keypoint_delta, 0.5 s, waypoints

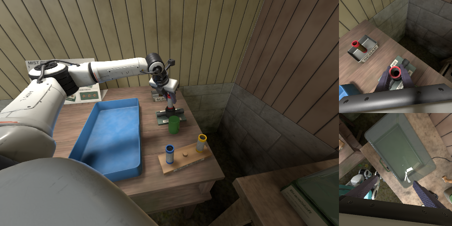R 466 138 -93, 0 100 0, 82 0 -58, 128. L 11 346 558, 25 87 43, 86 0 -51, 31. Base. Head 35 38. Camera 1322, 0 62 79, 100 0 0

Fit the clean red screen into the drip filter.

R500500500 L499527499496500503505500497 B500500500
